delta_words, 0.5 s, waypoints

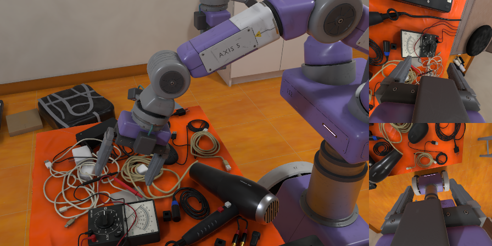R 63 397 877, 0 100 0, -28 0 96, 94. L -129 499 560, -42 90 -13, -88 -44 -19, 94. Camera 656, -1 56 83, 100 2 0

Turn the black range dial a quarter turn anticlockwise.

done
